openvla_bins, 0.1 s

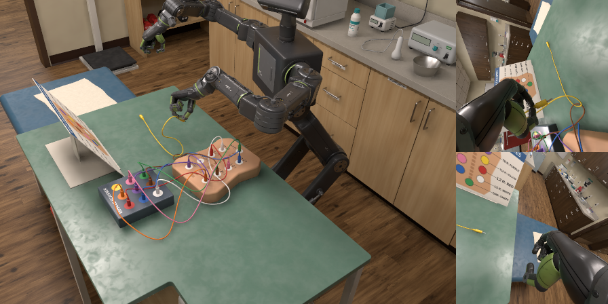R -325 -430 1946, -1 79 62, -98 11 -15, 11, tips 18 28 106, 18 66 108, 6 43 74, -10 40 66, -21 39 59. L -189 -120 1635, -38 92 13, 80 39 -46, 0, tips 17 -37 107, 19 -51 108, 6 -45 63, -10 -43 56, -22 -42 51. Base. Camera 1989, 1 -78 -62

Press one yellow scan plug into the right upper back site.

128 128 128 128 128 128 30 128 128 128 128 128 128 128 128 128 128 128 128 128 128 128 137 140 115 118 134 145 0 128 128 128 128 128 128 128 128 128 128 128 128 128 128 128 128 128 128
